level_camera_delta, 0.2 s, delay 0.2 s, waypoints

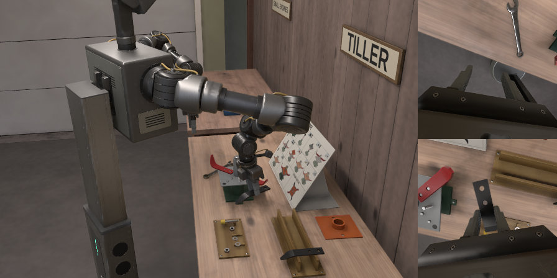R 139 836 1334, 18 98 11, 50 0 -87, 29. L -111 787 1839, 0 100 0, 22 0 -98, 64. Base. Camera 1808, -2 42 91, 100 4 0

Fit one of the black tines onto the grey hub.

R428498592500471500491 L500499500500500499500 B500500499
